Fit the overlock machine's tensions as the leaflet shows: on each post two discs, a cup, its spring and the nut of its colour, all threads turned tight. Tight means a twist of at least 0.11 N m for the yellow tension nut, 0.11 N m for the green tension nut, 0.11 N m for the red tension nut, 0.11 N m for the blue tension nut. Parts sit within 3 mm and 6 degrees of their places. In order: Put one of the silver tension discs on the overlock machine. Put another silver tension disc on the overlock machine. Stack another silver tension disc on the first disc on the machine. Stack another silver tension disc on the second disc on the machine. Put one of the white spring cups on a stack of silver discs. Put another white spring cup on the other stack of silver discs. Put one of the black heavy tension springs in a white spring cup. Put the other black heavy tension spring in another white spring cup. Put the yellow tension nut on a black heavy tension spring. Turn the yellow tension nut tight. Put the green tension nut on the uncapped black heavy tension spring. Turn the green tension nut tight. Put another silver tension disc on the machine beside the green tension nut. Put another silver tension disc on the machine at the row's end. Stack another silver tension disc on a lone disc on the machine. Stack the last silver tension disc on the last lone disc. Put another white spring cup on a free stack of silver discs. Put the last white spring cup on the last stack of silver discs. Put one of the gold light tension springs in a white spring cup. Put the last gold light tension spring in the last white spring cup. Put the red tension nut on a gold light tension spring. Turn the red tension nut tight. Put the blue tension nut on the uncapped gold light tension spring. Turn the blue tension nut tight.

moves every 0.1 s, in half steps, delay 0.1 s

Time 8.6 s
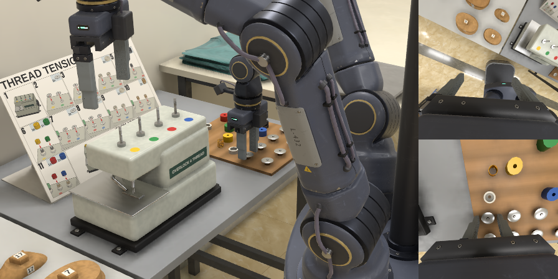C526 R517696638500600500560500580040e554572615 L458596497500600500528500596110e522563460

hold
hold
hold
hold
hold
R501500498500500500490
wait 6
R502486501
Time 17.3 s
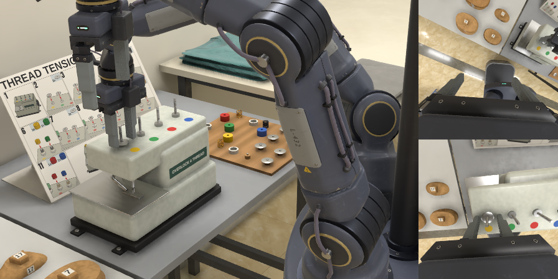C526 R451650568500600500560500580040e525575586 L458596496500600500528500596110e522563460

R502448501
R509432505
R533438525
R561458548
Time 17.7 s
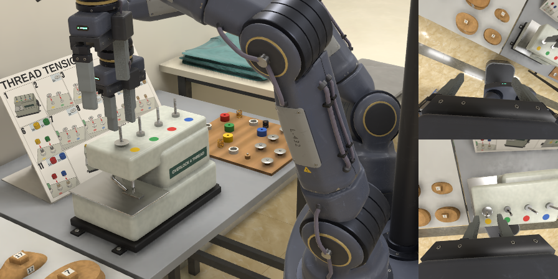C526 R453639569500600500559500580040e530572587 L458596496500600500528500596110e522563460

R583480565
R588492569
R589498569
R588500569
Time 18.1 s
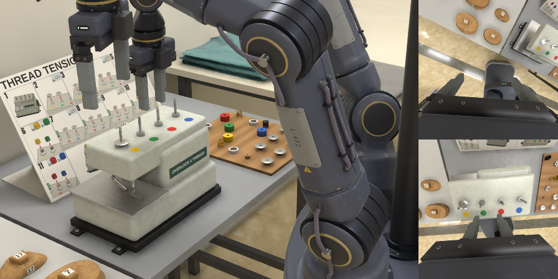C526 R473636585499600500560500580040e547566595 L458596496500600500528500596110e522563460

R588500567
R589502569
R588510569
R586520568
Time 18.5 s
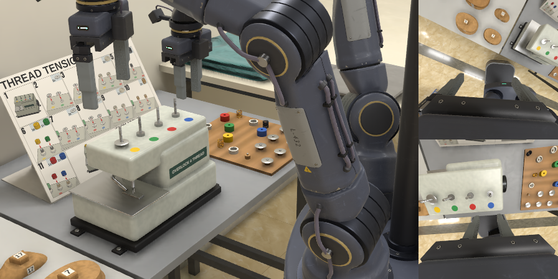C526 R491638599499600500559501580040e566563600 L458596497500600500528500596110e522563460

R583530565
R580538561
R577550558
R573560555
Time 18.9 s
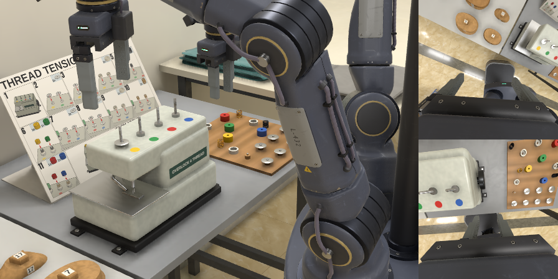C526 R505646611500600500560501580040e579563601 L458596497500600500528500596110e522563460

R567570550
R561576548
R556584544
R552586538
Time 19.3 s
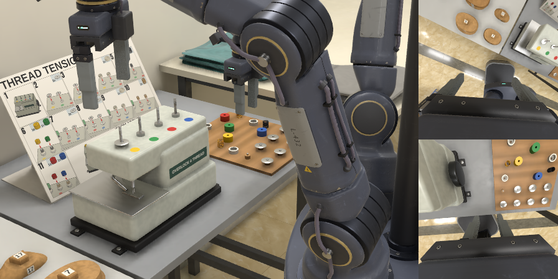C526 R519664622500600499560501580040e582563601 L458596497500600500528500596110e521563460

R550590538
R549590535
R537582527
R525574518
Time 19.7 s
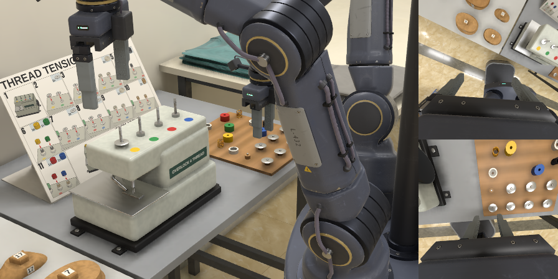C526 R528683628500600499560501580040e574564604 L458596497500600500528500596110e521563460

R512552509
R504530501
R501514498
R503506499
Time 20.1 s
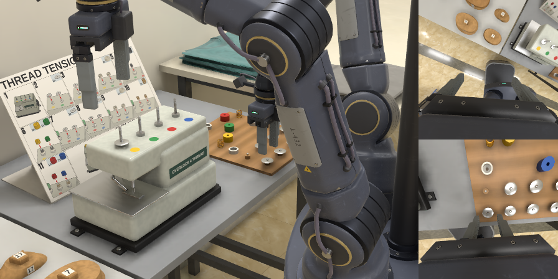C526 R529689629500600500560500580040e567566607 L458596497500600500528500596110e522563460

R503502499
hold
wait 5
R499500497
hold
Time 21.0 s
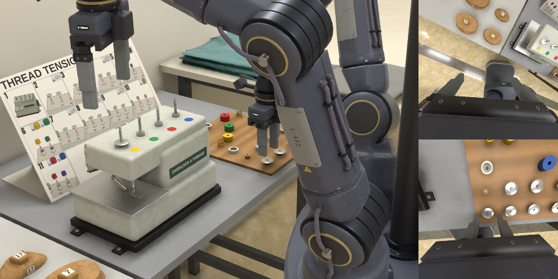C526 R529689629500600500560500580040e567566607 L458596497500600500528500596110e522563460

hold
hold
R500504500
R500510500
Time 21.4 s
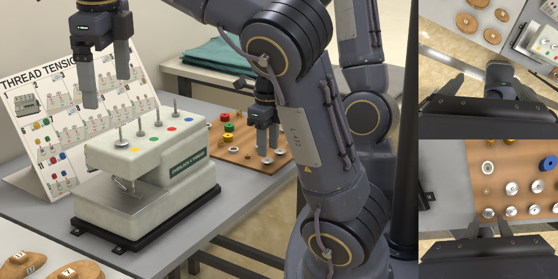C526 R528690629500600500560500580040e566566607 L458596497500600500528500596110e522563460

R500520500
R499528497
R501524498
R501516498
